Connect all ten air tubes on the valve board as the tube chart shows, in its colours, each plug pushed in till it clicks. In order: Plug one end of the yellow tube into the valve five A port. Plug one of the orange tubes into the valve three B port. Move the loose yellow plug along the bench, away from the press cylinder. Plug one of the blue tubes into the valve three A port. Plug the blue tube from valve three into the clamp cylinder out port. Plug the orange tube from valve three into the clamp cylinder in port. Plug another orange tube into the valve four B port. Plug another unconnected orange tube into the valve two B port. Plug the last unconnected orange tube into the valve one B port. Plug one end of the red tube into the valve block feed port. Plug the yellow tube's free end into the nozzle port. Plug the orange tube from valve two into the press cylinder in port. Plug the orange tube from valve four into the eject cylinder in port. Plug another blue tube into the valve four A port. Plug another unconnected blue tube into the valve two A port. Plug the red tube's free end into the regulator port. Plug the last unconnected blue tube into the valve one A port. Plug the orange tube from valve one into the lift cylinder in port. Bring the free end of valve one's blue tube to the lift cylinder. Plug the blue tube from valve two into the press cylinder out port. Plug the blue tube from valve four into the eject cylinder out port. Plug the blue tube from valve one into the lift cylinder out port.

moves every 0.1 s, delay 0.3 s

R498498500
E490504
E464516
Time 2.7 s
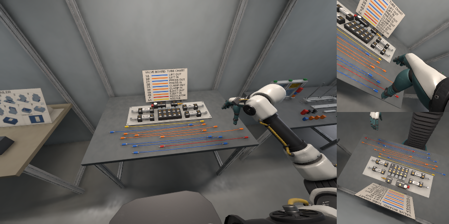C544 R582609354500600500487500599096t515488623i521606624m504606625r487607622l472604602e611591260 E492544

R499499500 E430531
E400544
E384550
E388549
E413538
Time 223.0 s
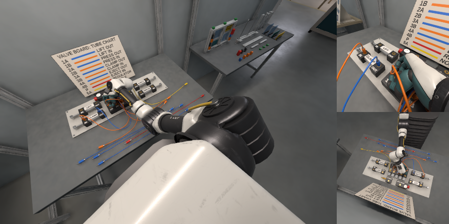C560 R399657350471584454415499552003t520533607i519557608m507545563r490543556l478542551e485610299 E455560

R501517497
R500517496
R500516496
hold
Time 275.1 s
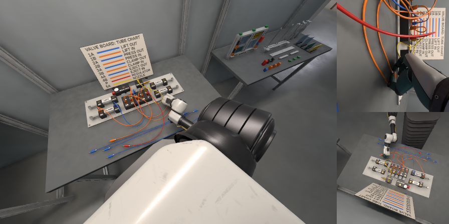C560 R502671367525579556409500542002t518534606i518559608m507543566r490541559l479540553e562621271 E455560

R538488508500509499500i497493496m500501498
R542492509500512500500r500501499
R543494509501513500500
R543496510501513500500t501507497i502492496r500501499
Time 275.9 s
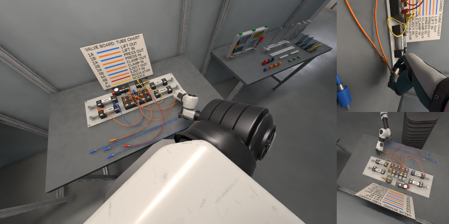C560 R527664372537579549421499561002t518534606i519558608m507545563r490542556l478541551e586601284 E455560

R539498508500510500500
R532499507500507500500
R523499505
R514499503
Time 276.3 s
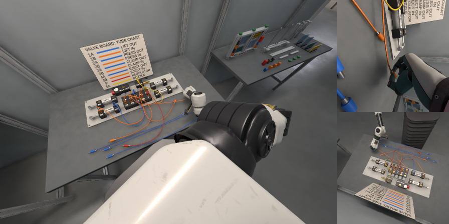C560 R545664376545579542432500573002t518534606i518558608m507545563r490543556l478541551e594584294 E455560

hold
hold
hold
hold
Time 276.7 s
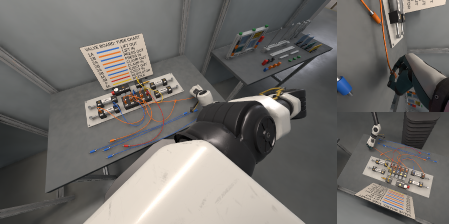C560 R553664377546579540435500576002t518534606i518558608m507545563r490543556l478541551e595576299 E455560

R499498500
hold
hold
hold
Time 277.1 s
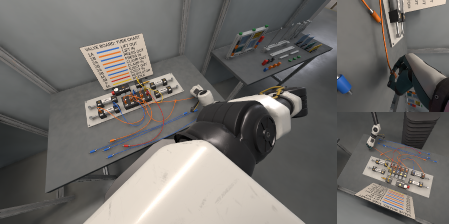C560 R553664377547579540435500576002t518534606i518558608m507545563r490543556l478541551e595576299 E455560

hold
R498496500501500498500
R498493500503499495500
R498489499505498491500
R499486499506497488500
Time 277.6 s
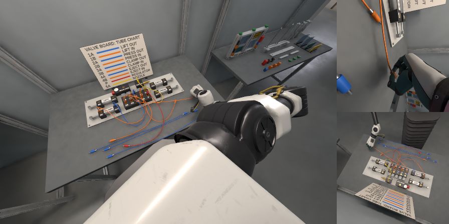C560 R553663377547579540435500576002t518534606i518558608m507545563r490543556l478541551e595576299 E455560

R498484499507497485500
R498482500508497482500
R497481499508498480500
R496480500507498479500
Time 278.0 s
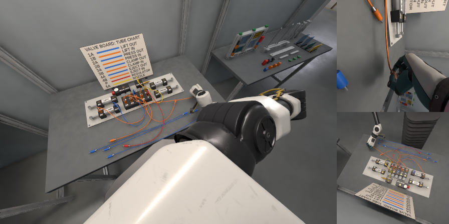C560 R554659377556568547433504574002t518534606i518558608m507545563r490543556l478541551e595579297 E455560

R490479500506498479500
R483478500503497481500
R471480500497498489500
R461483501490500498500
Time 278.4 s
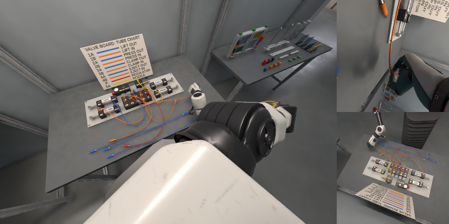C560 R553651378570546555433515573002t518534606i518558608m507545563r490543556l478541551e592591289 E455560

R459489502485502506500
R462494501483503511500
R467497500484504513500
R470497499484505515500t499507497
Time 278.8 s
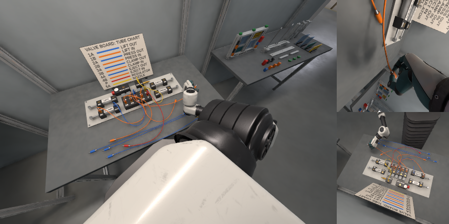C560 R541644378573547550434526571002t518534606i518558608m507545563r490543556l478541551e582604288 E455560

R473496497485505515500
R474496496486505515500i502492496
R474496495486505516500t500509496i502491495
R475496494485505516500t501508496
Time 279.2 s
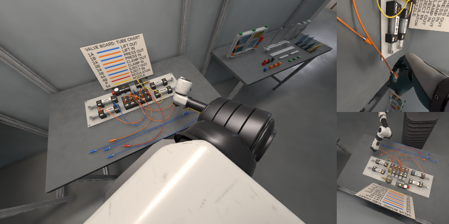C560 R529645377564569534433529568002t517534606i518558608m507545563r490543556l478541551e575606295 E455560

R476495493485504515500t501507497i501492496
R477496492485504515500t501509496i501490495
R477495493485504515500t501510495i501489494
R477494495485504516500t501512494i502488493
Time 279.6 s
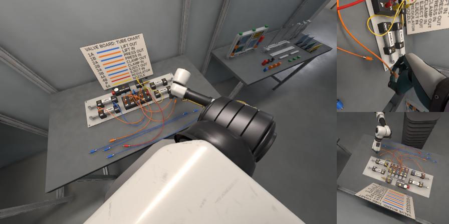C560 R519644374550585515431528567002t517534606i519558608m507545563r490543556l478541551e575602303 E455560

R477493501486504517500t502513493i503486492
R478492507488504518500t502515492i503485490
R481491514489505518500
R484490519490505519500
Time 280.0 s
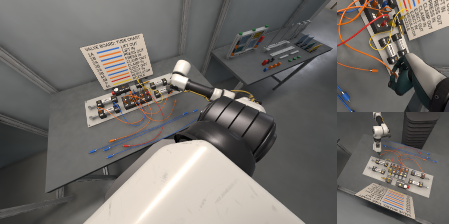C560 R510643372531595496429526565002t516534606i518558608m507545563r490543556l478541551e577594310 E455560

R487491523491506519500
R489491526492506520500
R491495526493507520500
R492500525494508520500
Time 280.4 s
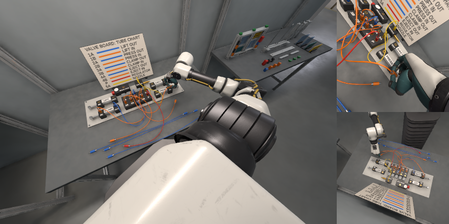C560 R503640378507598481428518567001t516535605i520558609m507545563r490543556l478541551e577586317 E455560

R492510521494509519500
R493518516494509518500t503509496i500489493
R495524510493509516500t503505498i499493495r500501499l500501499
R497526505494508513500i500492495
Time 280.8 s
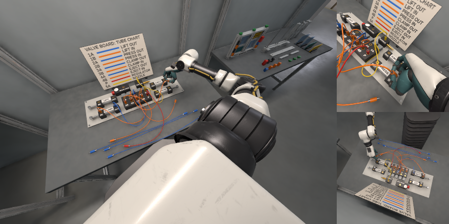C560 R499640387479594473432506573001t515536605i520558609m507545563r490543556l478541551e574587319 E455560

R498524502495507509500i502493496
R499519501497506506500
R499511500
R499504499500502501500
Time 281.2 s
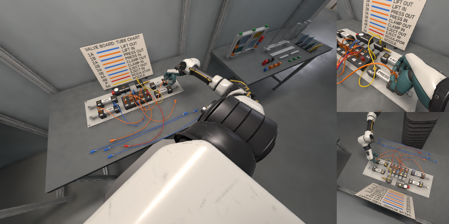C560 R497650390459586468440501580002t517534606i518558608m507545563r490543555l478542550e569594317 E455560

hold
R500498499
hold
R499500498499500501500
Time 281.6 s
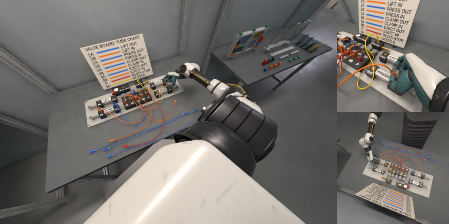C560 R496653391455584469443500582002t517534606i519558608m507545563r490543555l478542550e568596316 E455560

R498503497498500503500t501505498i500494496r499500500
R498505496498500503500
R499505497499500502500i500494497
R500504499
R501503501t501505498
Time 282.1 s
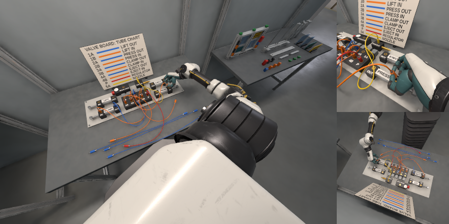C560 R496654390454582468443500582002t518534606i519558608m507545563r490543555l478542550e567597316 E455560

R503502502
R505500503
R507500504500500499500l500499501
R509500505501500498500t500507497i502493496
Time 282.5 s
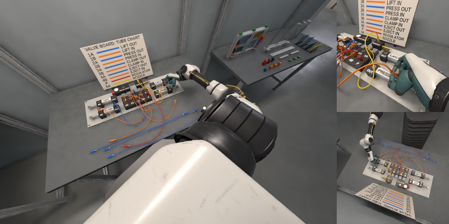C560 R496656390452582467443500582002t518534606i518558608m507545563r489543555l478542550e566598316 E455560

R507502504501500497500t500508496i502492495
R504504501501500497500t499509496i502490495
R500504499501500498500t499510495i501490494
Rt500512495i502489494
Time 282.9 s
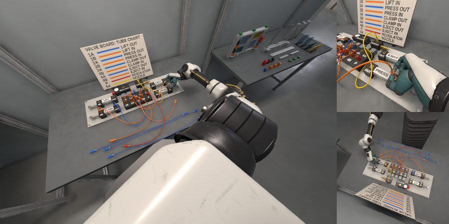C560 R499656392453582468443499582003t519534606i519558608m507545563r489543555l477542551e566597317 E455560

hold
hold
Rt500511494
R499499499
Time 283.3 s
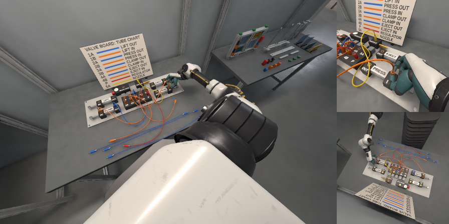C560 R499658393455584469443500582002t518534606i520558608m507545563r489543555l477542551e566598316 E455560

Rt501514493i499487492r500500501l501500500
R499500499t502519489i500482488
R499501498t503520488i501481487
R500504498t503521487i504480486
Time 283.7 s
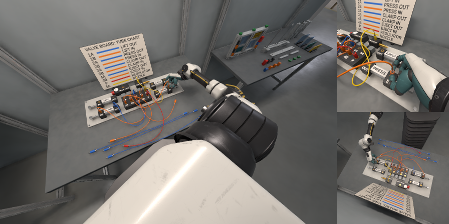C560 R500658393455584469443500582002t518534606i522558608m507545563r489543555l477542551e566598316 E455560

R500507498r500500499
R500510497
R500513497
R500514497
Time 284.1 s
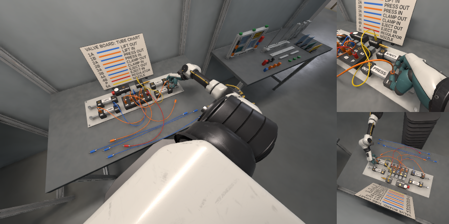C560 R499658393455584469443499582002t518534606i519558608m507545563r490543556l478542551e565598317 E455560

R499515497
R498514496
R498515496
R498515495
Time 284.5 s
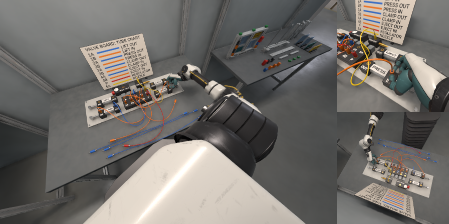C560 R500660393455584469443499582002t519534606i518558607m507545563r490543556l478542551e564599317 E455560

R498515495
hold
hold
R498505497t500517491i503485492
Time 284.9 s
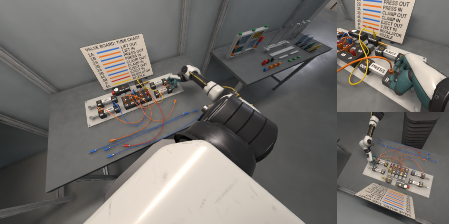C560 R499662394454584470443499582002t519534606i519558606m507545563r490543556l478542551e562600317 E455560

R499498499t500506498i501494498
R499495500t500499500i500501500
R500493500500500499500t500496500i499503500
R501489500501499499500t500495501i499505500
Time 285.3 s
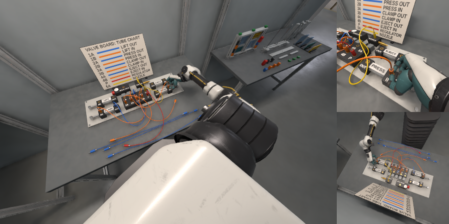C560 R500662394455584469443499582002t519534606i519558607m507545563r490543556l478542551e563600317 E455560

R503485501502497497500
R504483502504496495500t500499499i500503500m500499504r500499502l500499501
R504481503507494492500t499500499m500499506r500498506l501498505
R505480503510493489500i500502501m500500506r500499505l500499504
